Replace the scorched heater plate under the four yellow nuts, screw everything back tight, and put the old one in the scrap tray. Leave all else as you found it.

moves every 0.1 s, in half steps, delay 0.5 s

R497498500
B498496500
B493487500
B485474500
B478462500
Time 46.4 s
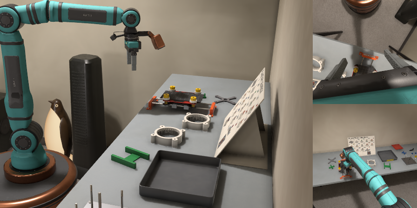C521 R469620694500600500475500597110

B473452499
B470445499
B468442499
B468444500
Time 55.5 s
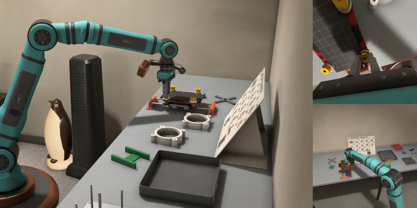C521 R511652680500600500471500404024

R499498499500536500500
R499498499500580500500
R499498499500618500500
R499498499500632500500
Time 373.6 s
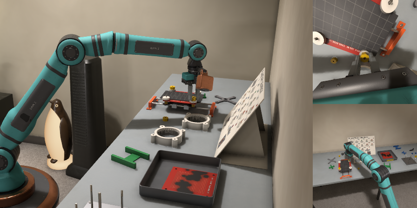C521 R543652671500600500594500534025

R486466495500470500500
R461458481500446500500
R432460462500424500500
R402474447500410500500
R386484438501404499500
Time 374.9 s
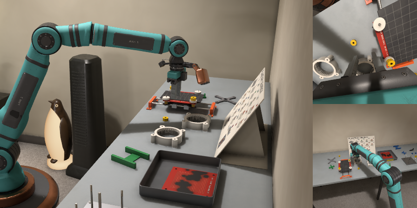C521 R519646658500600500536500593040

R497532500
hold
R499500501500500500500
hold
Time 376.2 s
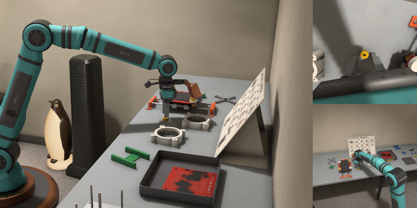C521 R510665653500600500488500599040

R497506500
hold
hold
hold
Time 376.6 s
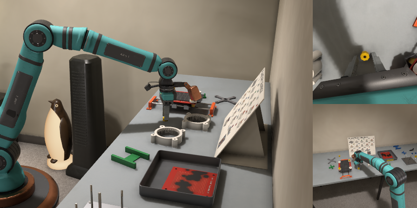C521 R510669653500600500486500599040

R499498501500500500480
hold
hold
hold
hold
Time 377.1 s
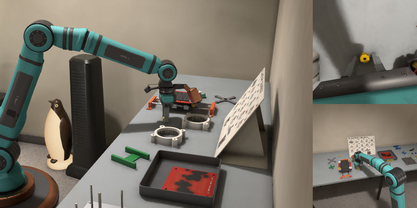C521 R510671653500600500486500599040

R497498500500500500494
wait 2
R500478500
R500456500500498500500
R500428500500480500500
R497412500500456500500
R497412500500418500500
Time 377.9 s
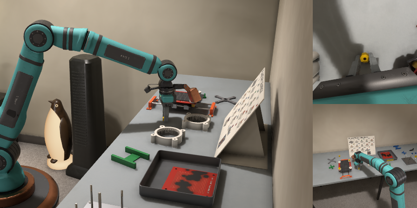C521 R510671653500600500486500599024

R497418503500388500500
R497428506500368500500
R498436511501360501500
R499454528501358501500
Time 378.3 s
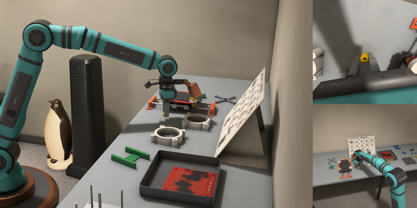C521 R510664653500600500480500598024

R501474547501358501500
R502488564500358500500
R502494569500358500500
R499496572500358500500
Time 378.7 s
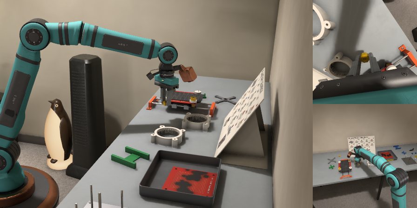C521 R510650653500600499425501567024

R499498572500358500500
R501498571500358500500
R502498569500362500500
R502504561499382501500
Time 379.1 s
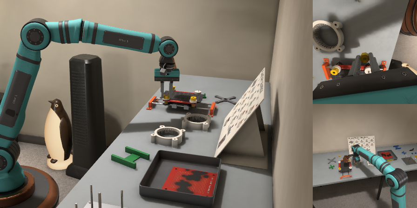C521 R510646661500600500401500489024

R500512548499408501500
R499518528500446500500
R498516511
R499510501
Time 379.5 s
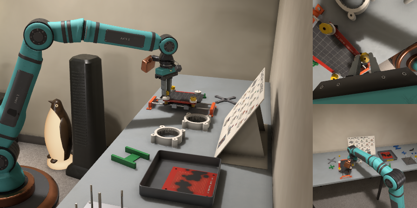C521 R511646673500600500442500418024

hold
R499500499500500500500
hold
hold
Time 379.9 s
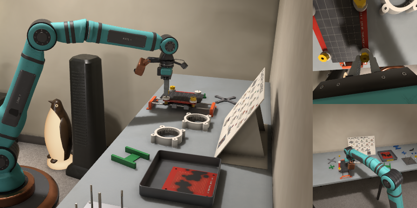C521 R511648681500600500490500401024

hold
hold
hold
R500496500
R500496500500498500500
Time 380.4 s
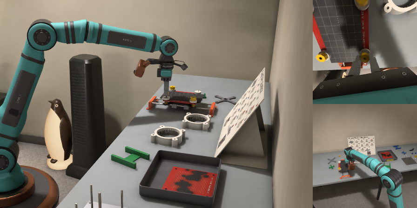C521 R511649681500600500491500400024

hold
R499498499
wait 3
R499500499
R499502499
R499506499
R497508500
R497508500
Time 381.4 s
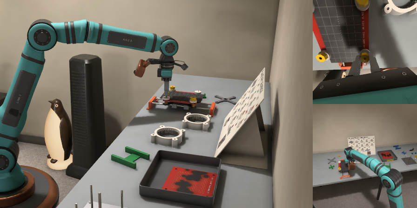C521 R511649681500600500492500400024

R497506500
hold
hold
R499500499500546500500
R499500499500592500500
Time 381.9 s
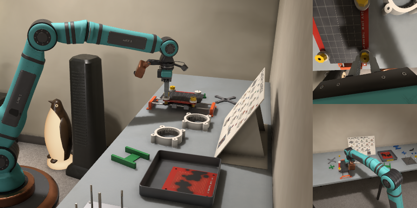C521 R511650680500600500492500400024

R499500499500630500500
R499500499500638500500
R499502499500640500500
R499502499500640500500
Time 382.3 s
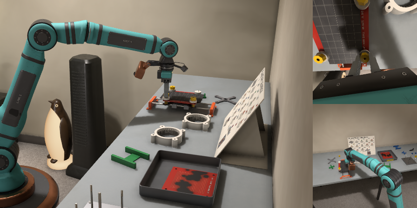C521 R511651680500600500492500400024

R499502499500642500500
R499502499500642500500
R499502499500642500500
R499502499500640500500
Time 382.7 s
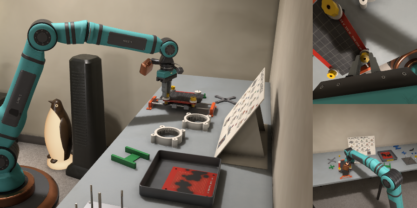C521 R511651680500600500436500423024

R499502499500640500500
R499502499500640500500
R499502499500640500500
R499502499500640500500
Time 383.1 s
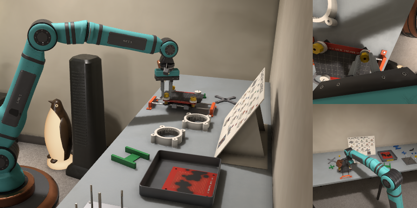C521 R511651680500600500400500495024

R499502499500640500500
R499502499500640500500
R499502499500642500500
R499502499500642500500
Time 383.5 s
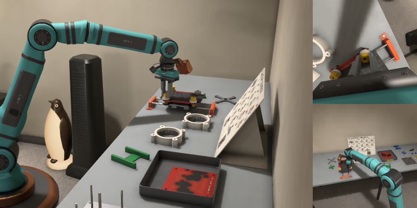C521 R511651680500600500428500570024

R499502499500642500500
R499502499500640500500
R499502499500640500500
R499502499500640500500
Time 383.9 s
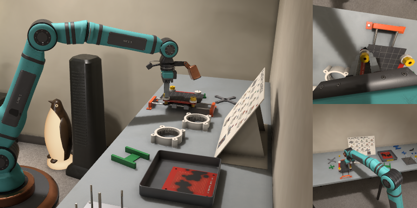C521 R511651680500600500502500600024

R499502499500640500500
R499502499500640500500
R499502499500640500500
R499502499500640500500
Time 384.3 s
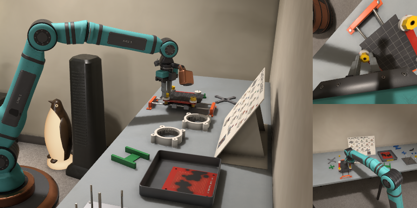C521 R511651680500600500575500566024

R499502499500640500500
R499502499500616500500
R499502499500582500500
R499500499500544500500
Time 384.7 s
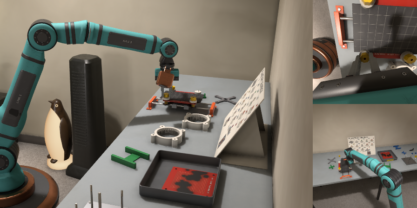C521 R511651680500600500599500490024

R499498499500520500510
hold
R497498500500500500500
R497496500500468500500
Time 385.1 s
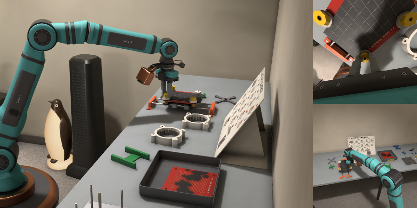C521 R511651680500600500562500422024

R497496500500424500500
R499496499500384500500
R499498499500368500500
R499498501500364500500
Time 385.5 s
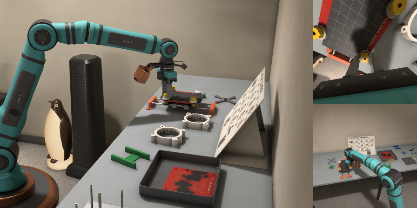C521 R511652680500600500546500411034

R499498501500364500500
R499496501501364499500
R499496499501364499500
R499496499500364497500
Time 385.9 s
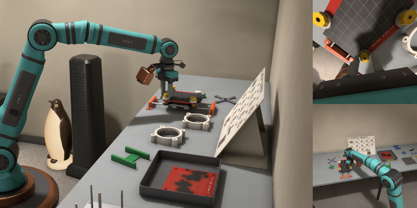C521 R511652680500600500573500431034

R499498499500364497500
R497498500499364499500
R497498500500364500500
R497496500500364500500
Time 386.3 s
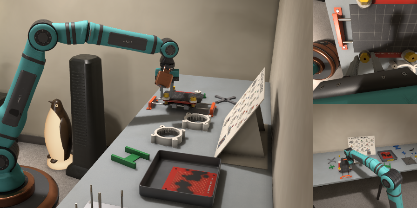C521 R511652681499600500600501505034

R499496499501364499500
R499496499501364499500
R499498499501364499500
R497498500500364500500
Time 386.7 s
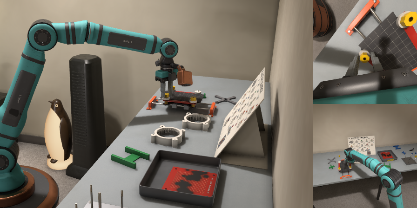C521 R511652680500600500566500575034

R497498500500364500500
R497496500500364500500
R499498499500364500500
R499498499500364500500
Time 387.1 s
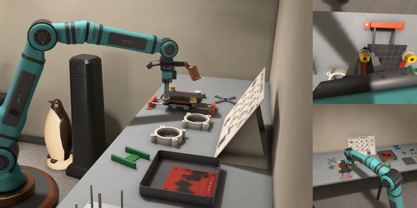C521 R511651680500600500491500600034

R499498499500364500500
R497496500501364501500
R497496500500364503500
R500498500499364501500
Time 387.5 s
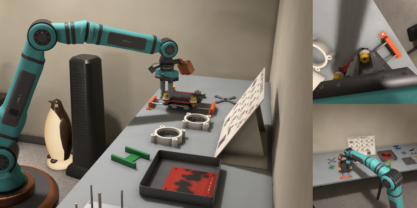C521 R511651680500600500422500563034

R500498500500364500500
R500498500500364500500
R497496500500384500500
R497498500500426500500
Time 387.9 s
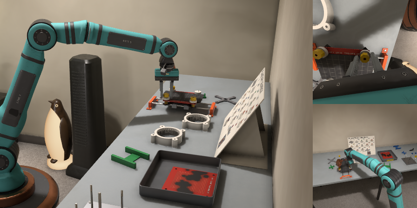C521 R511651680501600500401501487034

R497498500500468500486
hold
hold
hold
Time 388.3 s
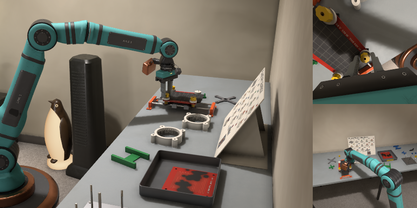C521 R511651680500600500441500419034

hold
R499498499500500500494
hold
hold
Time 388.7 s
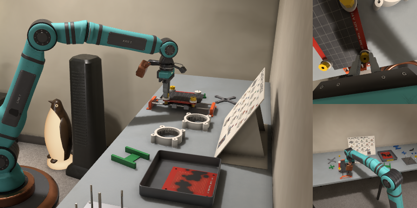C521 R511652680500600500470500405024

R499498499500546500500
R499498499500590500500
R499498499500628500500
R499498499500636500500
R499498499500638500500
R499498499500638500500
R499498499500638500500
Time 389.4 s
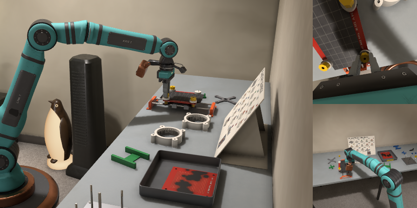C521 R511652680500600500466500406024

R499498499500638500500
R499498499500640500500
R499498499500640500500
R499498499500638500500
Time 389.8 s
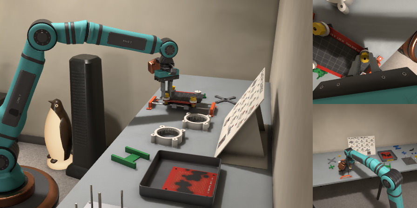C521 R511652681500600500410500456024

R499498499500638500500
R499498499500638500500
R499498499500638500500
R497498500500638500500
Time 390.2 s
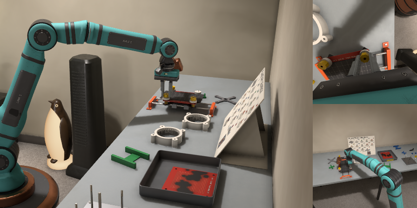C521 R511652681500600500407500536024

R497498500501638499500
R497498500501638499500
R499498499500638500500
R499498499500638500500
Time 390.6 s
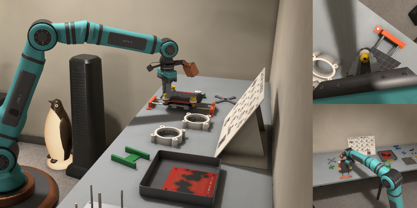C521 R511652680500600500463500593024

R499498499500640500500
R497498500500640500500
R497498500500638500500
R497498500500638500500
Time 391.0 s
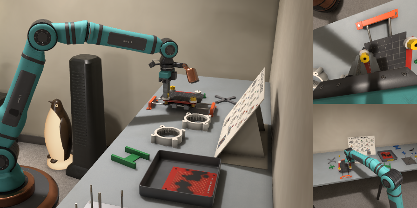C521 R511652680500600500542500591024

R497498500500638500500
R499498499500638500500
R499498499500638500500
R499498499500616500500
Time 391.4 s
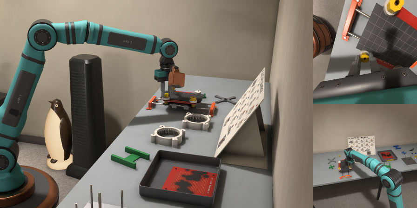C521 R511652680500600500595500531024

R499498499500584500500
R499498499500546500500
R499498499500520500510
hold
